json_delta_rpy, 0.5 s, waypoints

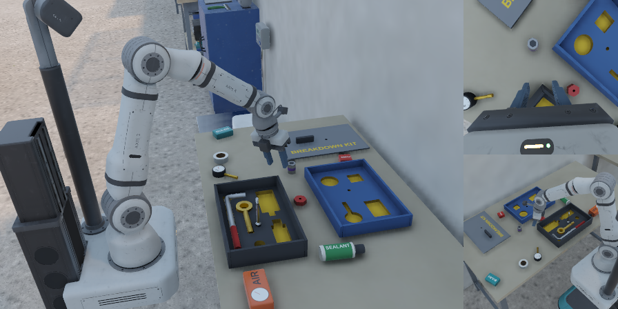R 521 177 95, 23 9 -97, 70 -71 10, 46. Base. Camera 255 -990 813, 9 86 -49, 99 -14 -7

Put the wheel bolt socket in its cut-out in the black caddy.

{"arm": {"position": {"x": 58.9, "y": 70.0, "z": -32.6}, "rotation": {"roll": 5.1, "pitch": 2.7, "yaw": -18.3}}}
